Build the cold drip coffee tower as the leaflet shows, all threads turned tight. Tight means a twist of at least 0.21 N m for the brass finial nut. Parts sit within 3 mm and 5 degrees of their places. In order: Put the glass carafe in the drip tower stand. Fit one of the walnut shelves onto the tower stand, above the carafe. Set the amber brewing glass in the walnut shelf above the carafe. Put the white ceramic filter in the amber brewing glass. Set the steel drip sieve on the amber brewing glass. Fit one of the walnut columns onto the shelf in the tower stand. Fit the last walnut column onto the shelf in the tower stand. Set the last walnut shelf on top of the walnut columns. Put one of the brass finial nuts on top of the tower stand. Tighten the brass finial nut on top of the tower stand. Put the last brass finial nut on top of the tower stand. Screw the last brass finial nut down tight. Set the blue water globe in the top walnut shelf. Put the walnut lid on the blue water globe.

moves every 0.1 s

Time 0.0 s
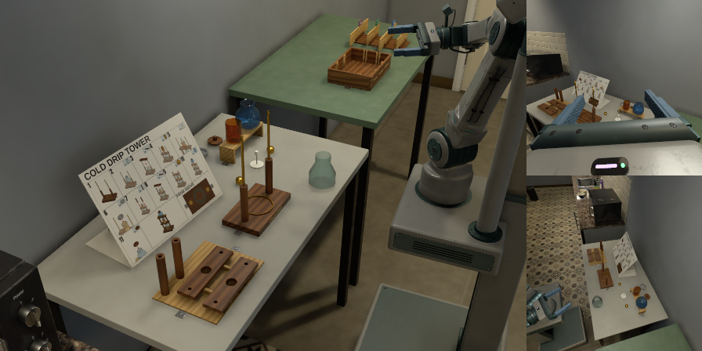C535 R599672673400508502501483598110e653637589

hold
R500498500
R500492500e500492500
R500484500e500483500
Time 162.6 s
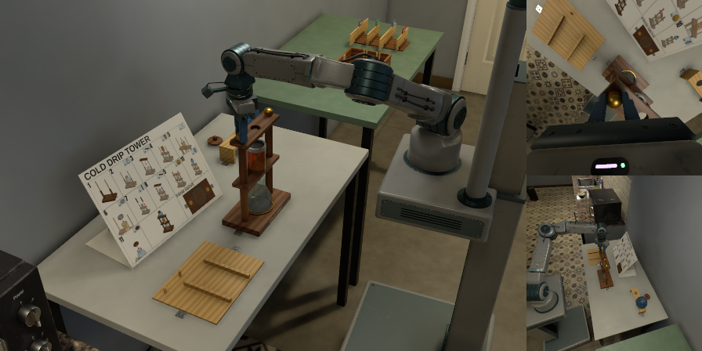C535 R489716609500600501470500596027e565653565

R501500501500511500500
hold
hold
hold
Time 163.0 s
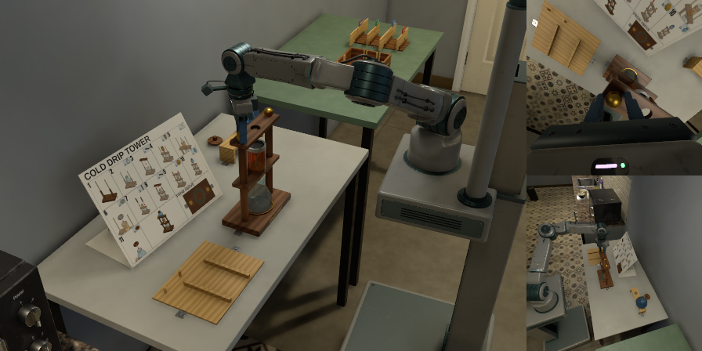C535 R489716609500600500480500598037e565654565

R500500500
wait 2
R500500500501477500500e501497501
R500500500500455500500
R500500500500445500500e504485509
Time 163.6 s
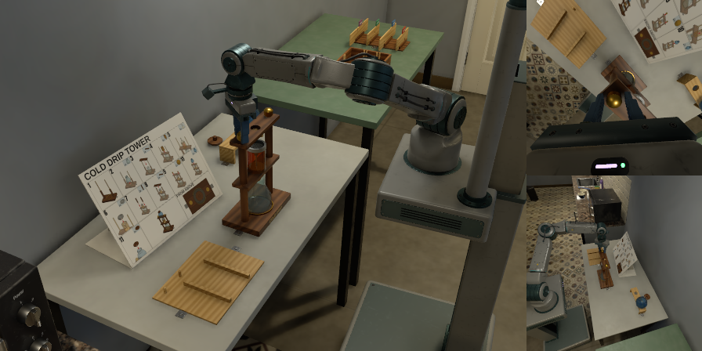C535 R489716609501600501451499587037e566652566

R500499501500444500500
R501500500500444500500e504485511
R501500500500444500500
R500500501500444500500
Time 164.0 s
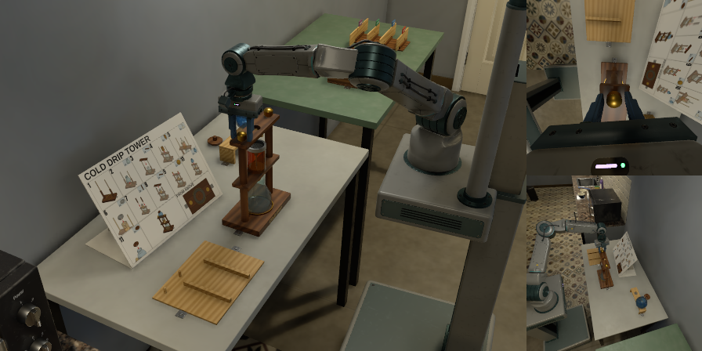C535 R489716609500600501403500524037e568645570

R500499500500444500500e503485514
R500499500500444500500
R500500500500444500500e502487514
R500499501500444500500
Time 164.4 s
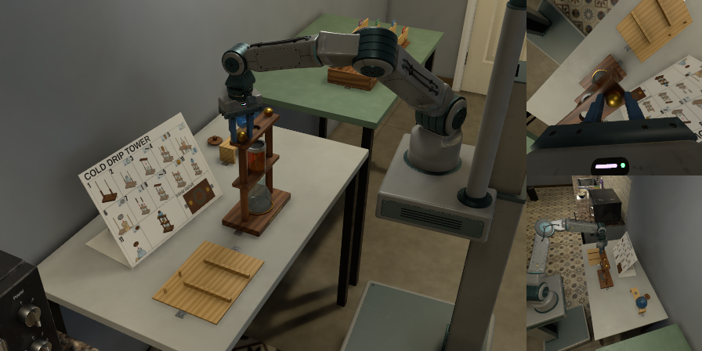C535 R489716609500600501416500446037e569639576

R500500500500444499500
R500500500500444499500e502490516
R500500500500444500500
R500499500500444500500
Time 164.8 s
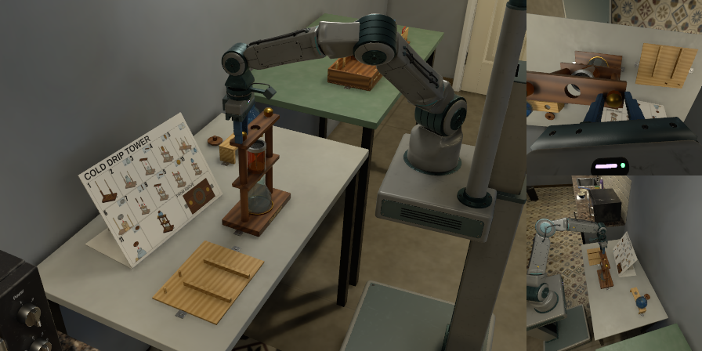C535 R489716609500600501481501402037e570634583

R501499501500444500500e502491515
R500500501500445500500
R500500499500445500500
R500500500500444500500e500493515
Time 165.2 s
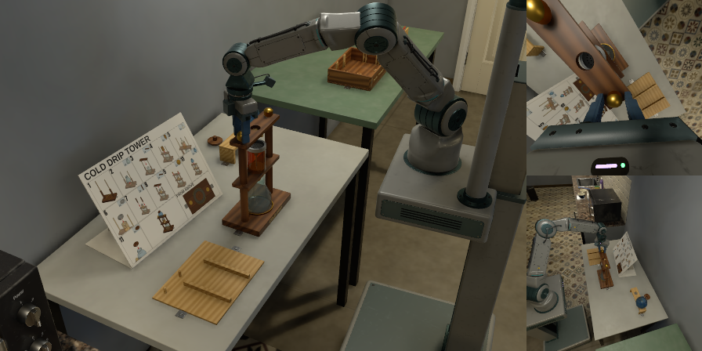C535 R489716609500600501558501418037e571630590

R501500501500444499500
R500500500500444499500
R500499500499444500500
R500499500499444500500e501495513
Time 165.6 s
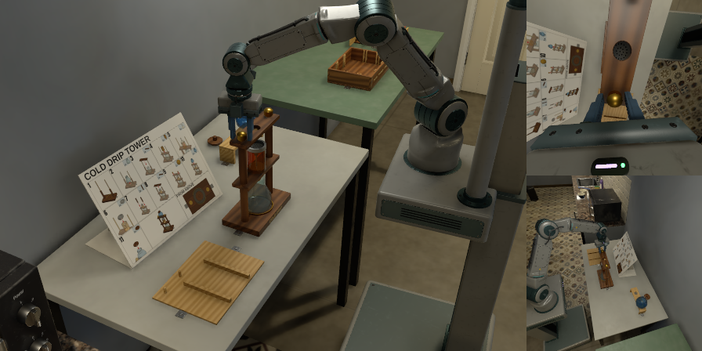C535 R489716609500600501599500486037e571628597

R500500500500448500485
R500500499500467500500
R500500500500487500500
hold
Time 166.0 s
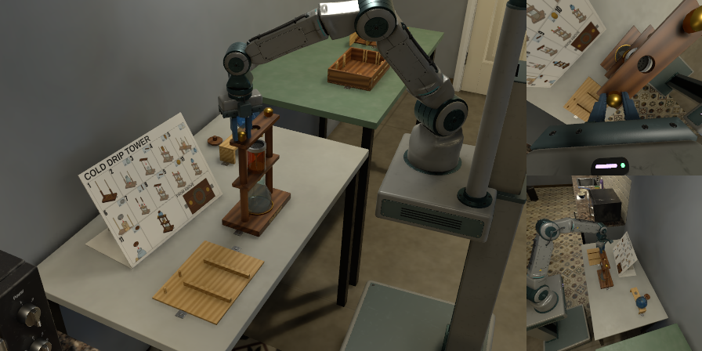C535 R489716609500600501593499536027e571627600

R500501500500504500494
R500501500500524500500
R500501500500546500500
R500501500500558500500e500505483
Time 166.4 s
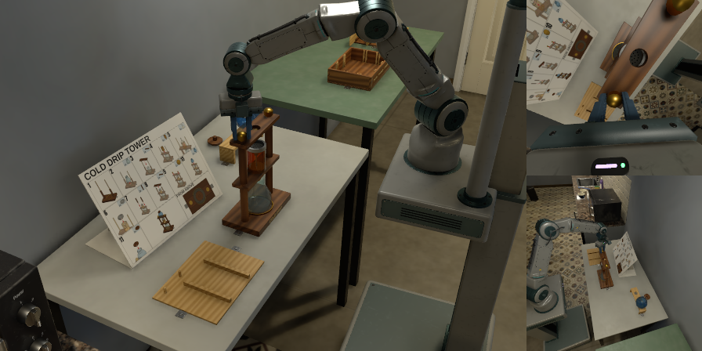C535 R489716609500600501600500504027e571627598

R500501500500560500500
R500501500500561500500
R500501500500561500500e499508482
R500501500501560500500
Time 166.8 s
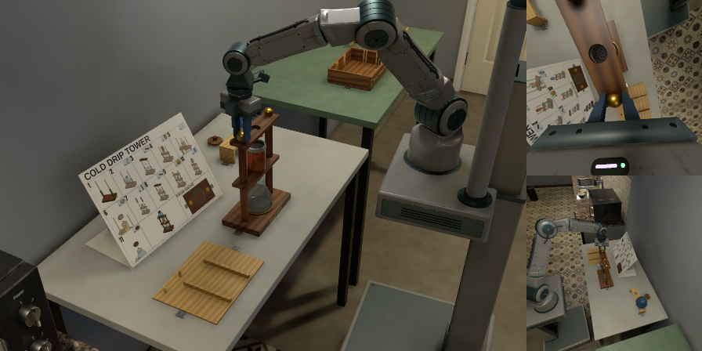C535 R489716609500600500567500426027e571630591

R499501500501560500500
R499501500500560500500e498510481
R499501500500560500500
R499501500501560500500
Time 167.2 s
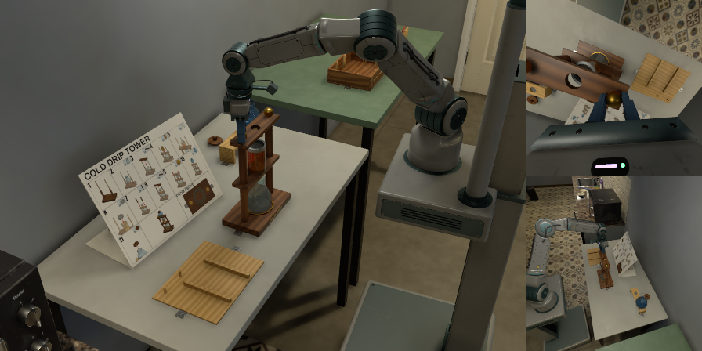C535 R489716609501600501487501401027e570634584

R499501501501560500500e498513481
R499501501501560501500
R499501501501560501500e498515481
R500501501500560500500
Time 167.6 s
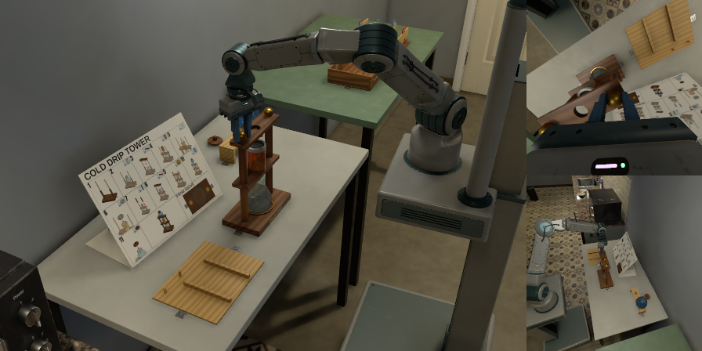C535 R489716609500600501416501445027e569639577

R500501501500560500500e496517483
R500501501500560500500
R500501501501560500500e495519483
R500501501501560500500
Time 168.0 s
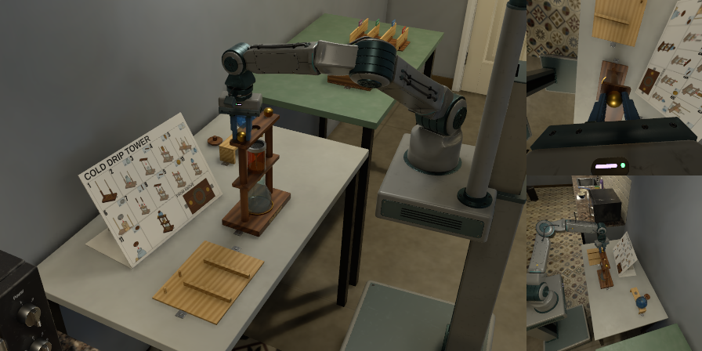C535 R489716609500600500404500528027e568645570

R500501501501560500500
R500501501500560500500e495519487
R500501501500557500500
R500501501501542500500
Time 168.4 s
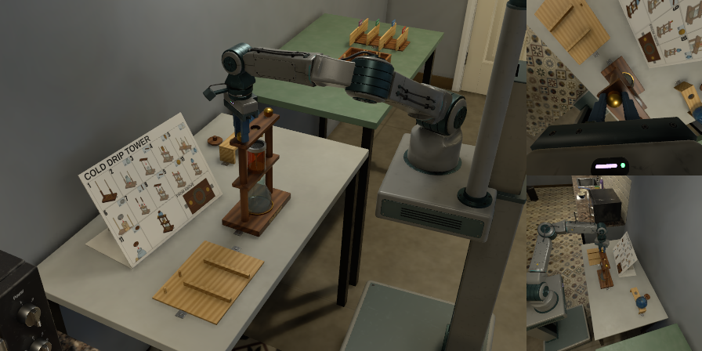C535 R489716609500600501458500591027e566653565

R500501501501525500510
R500501501500511500500
hold
hold
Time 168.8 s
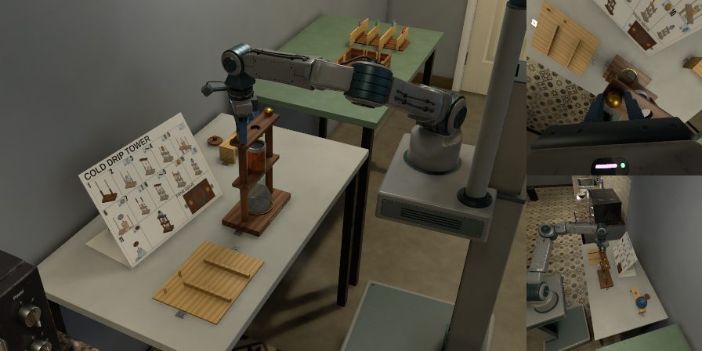C535 R489716609500600501480499598037e565654564

R500499500500496500500
R500499500500477500500e502496502
R500500500500456500500
R501500501500445500500
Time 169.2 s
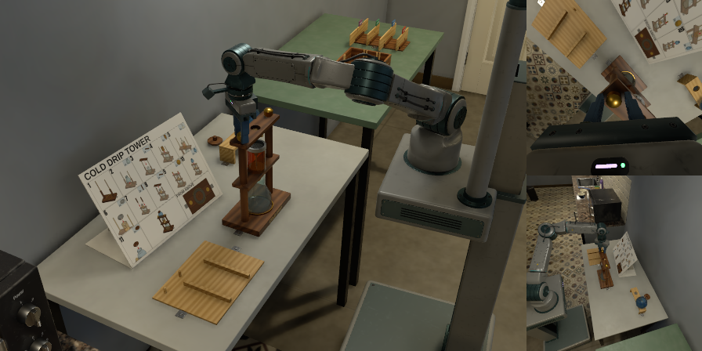C535 R489716609500600501450500587037e566652565

R500499500500443500500e505484511
R500499500500442500500
R500500500500442500500
R500500501500443500500e504485512
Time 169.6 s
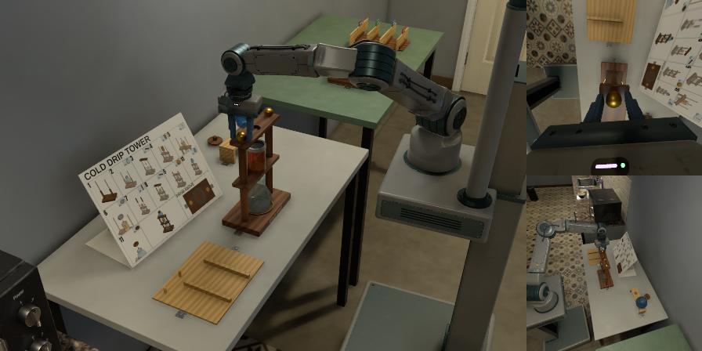C535 R489716609500600501402500521037e568645571

R501500501500443500500
R500500499500443500500
R500500500500443500500e503486515
R500499501500443500500
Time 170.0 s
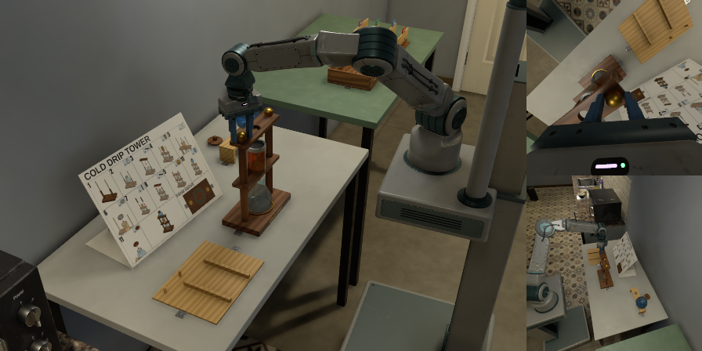C535 R489716609500600501418501443037e569639577

R500500500500443500500
R500499500500443500500e502489516
R501500501500443500500
R500500500500443500500
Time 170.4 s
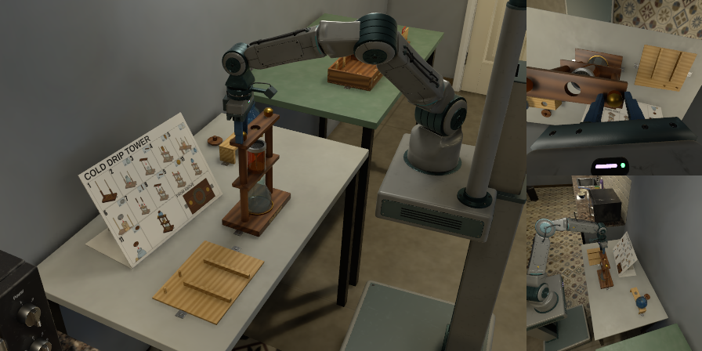C535 R489716609500600501487501401037e570634584

R500499500500443500500e501491516
R500499500500443500500
R500500500500442500500
R500500500500442500500e500493515
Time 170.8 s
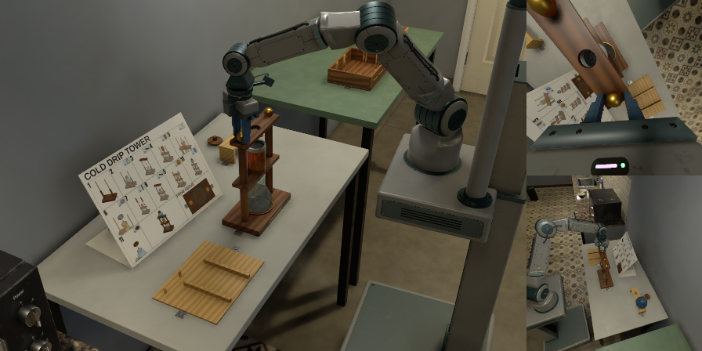C535 R489716609500600501564501424037e571630591

R500500501500443500500
R500500500500443500500
R500500500500443500500e500496515
R501500501500443500500
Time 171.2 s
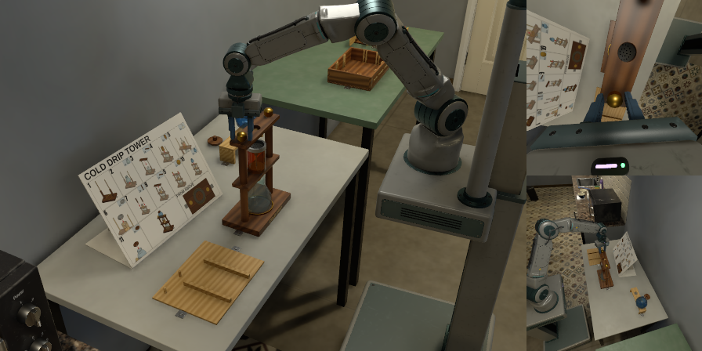C535 R489716609500600501600500496037e571628597

R501500500500443500500
R500499500500443500500e500496513
R500500500500447500485
R500500500500466500500
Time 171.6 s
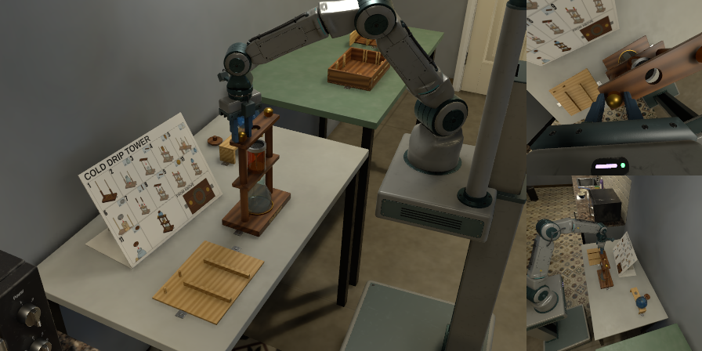C535 R489716609500600501572499570027e571626603

R500500500500487500500
hold
R500500500500500500495
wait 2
R501500500500525500500
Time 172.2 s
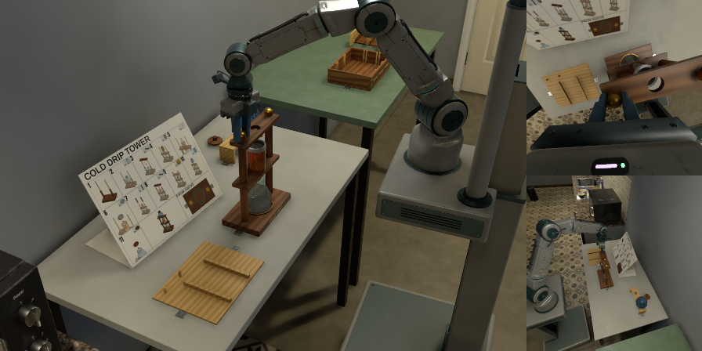C535 R489716609500600501563499578027e571626604

R501500500500549500500e500503487
R501500500500560500500
R501500500500560500500
R500500500500561500500e500505483
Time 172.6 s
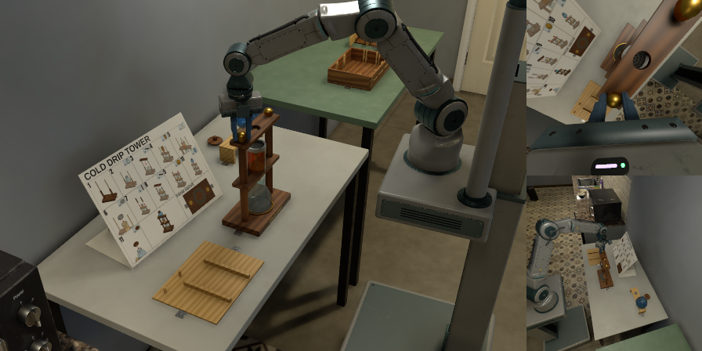C535 R489716609500600501599500511027e571627599

R500500500500561500500
R500500500500561500500
R500500500500561500500e499507482
R500500500500561500500
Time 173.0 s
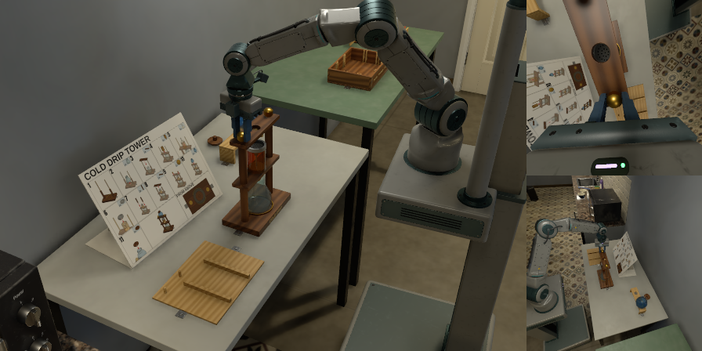C535 R489716609500600500572500430027e571629592

R500500500500561500500
R500500500500561500500e498511481
R500500500500561500500
R500500500501561500500
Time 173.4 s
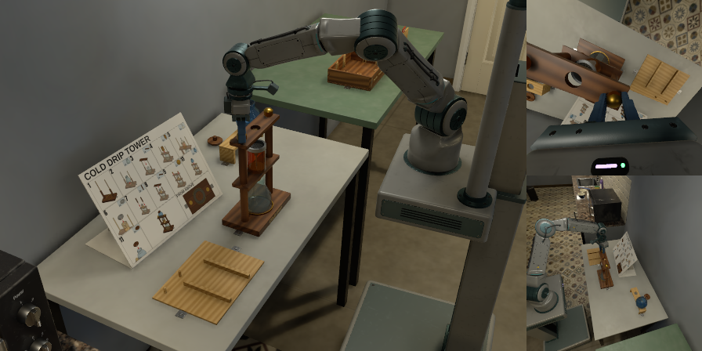C535 R489716609500600500491500400027e570633584

R500500501501560500500e497513481
R500500501500560500500
R500500501500561500500
R500500501500561500500e495517482
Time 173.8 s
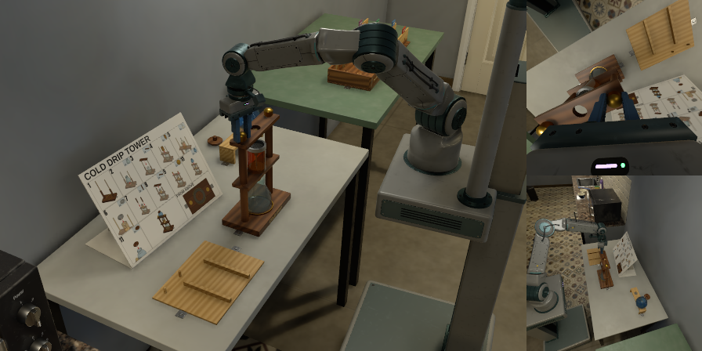C535 R489716609500600501418500443027e569638577

R500500501500561500500
R500500501501561500500
R500500501501561500500e495518484
R500500501500561500500
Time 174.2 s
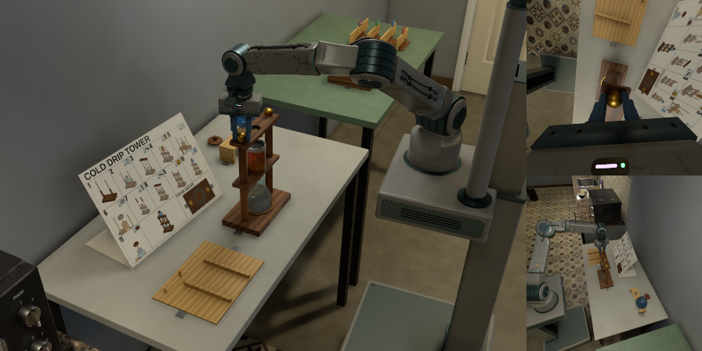C535 R489716609500600501404500527027e568646570

R500500501500561500500
R501500501500561500500e495519487
R501500501500558500500
R501500501500542500500
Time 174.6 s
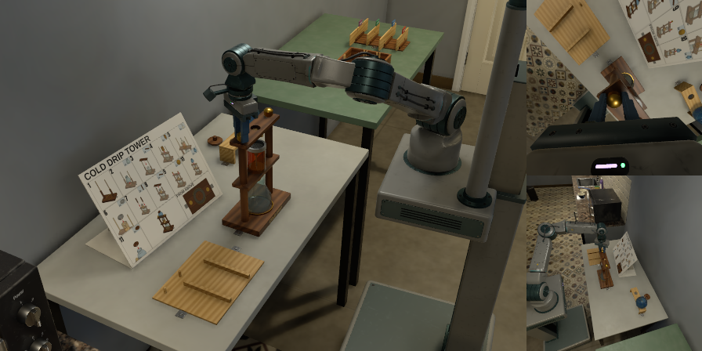C535 R489716609500600501458499591027e566653565

R501500501500524500510
R501500501500511499500
hold
hold
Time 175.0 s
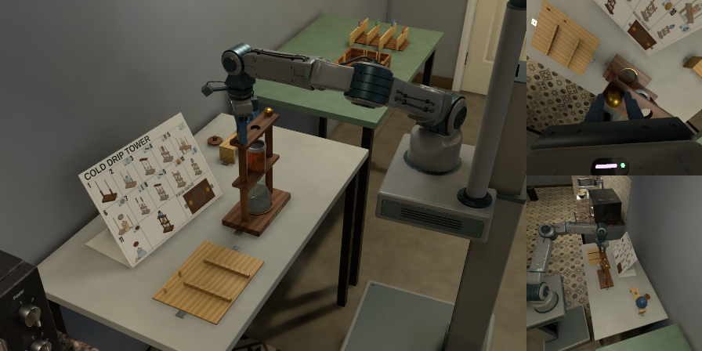C535 R489716609501600501480499598037e565654564

R500500500500496500500
R500500500500477500500e502496502
R500500500500456500500
R500500501500445500500
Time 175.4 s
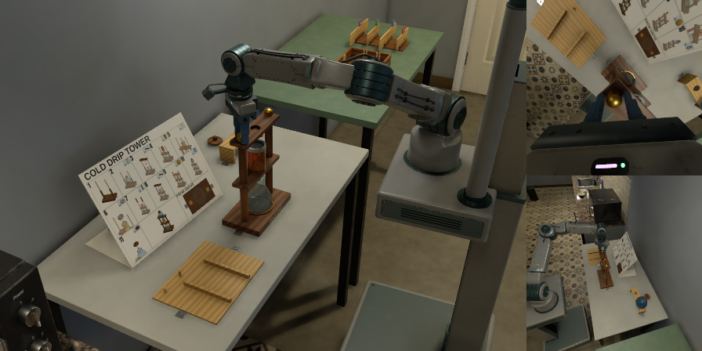C535 R489717609501600501450500587037e566652565

R501500501500442500500e505483510
R501500500500442500500
R500500499500443500500e504485511
R500499500499443500500
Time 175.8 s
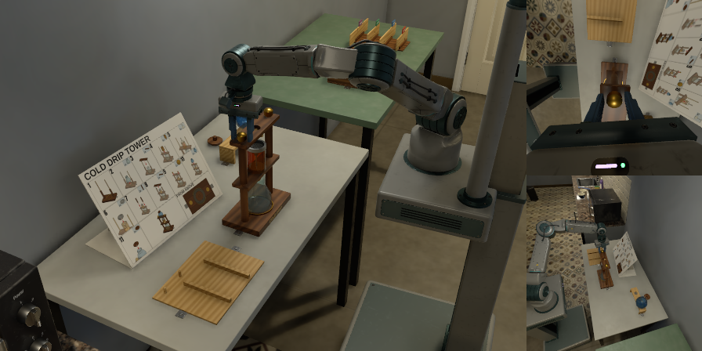C535 R489717609500600501405500532037e568645570

R500499501500443500500e503485514
R500499500500443500500
R500500500500443500500e503487515
R500500501500443500500
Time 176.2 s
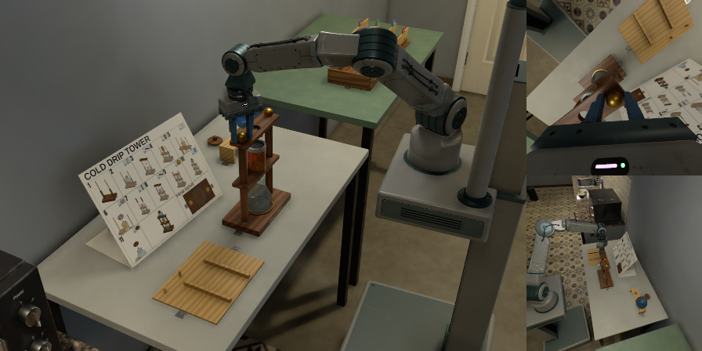C535 R489716609500600501418501443037e569639576

R500500501500443500500
R500499500500443500500e502488516
R500500500500443500500
R500500499500442499500
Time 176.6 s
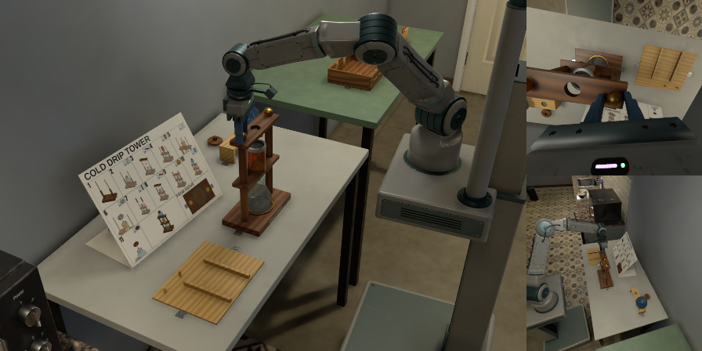C535 R489717609500600501487501401037e570634583

R500500500500442500500e501491516
R500499501500443500500
R501500500500443500500
R500500500500443500500e501493515
